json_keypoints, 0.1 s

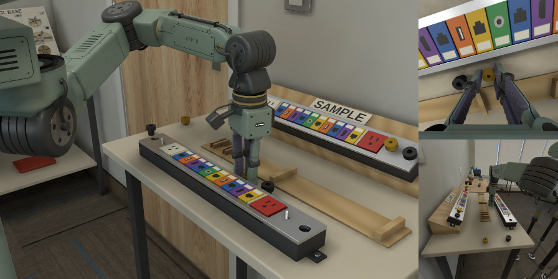R 571 -167 25, 0 0 -100, 26 97 0, 22. Base. Camera 51 -738 438, 55 73 -40, 80 -61 -2
{"arm": {"points": [571.5, -166.7, 145.1, 565.6, -187.2, 25.2, 576.5, -146.5, 25.1]}, "base": [0.0, 0.0, 0.000]}

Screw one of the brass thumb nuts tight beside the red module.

{"arm": {"points": [570.8, -167.4, 150.1, 566.3, -183.2, 30.1, 574.4, -151.7, 30.1]}, "base": [-0.1, 0.0, 0.000]}
